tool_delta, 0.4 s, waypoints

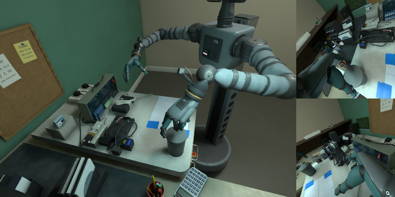R -102 443 790, 39 55 -74, -89 0 -46, 96, tips 15 -12 123, 21 105 124, 4 106 126, -13 107 121, -27 101 104. L 68 457 404, 1 100 3, 86 -2 50, 96, tips 15 12 123, 24 -104 125, 6 -106 125, -10 -40 63, -22 -40 55. Camera 1455, -5 61 79, 100 8 0

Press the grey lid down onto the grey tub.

R500500500t500500500i500500500m500500500r500500500l499504498 L502502449500500500500t501500500i501498500m500500500r500500503l501500503
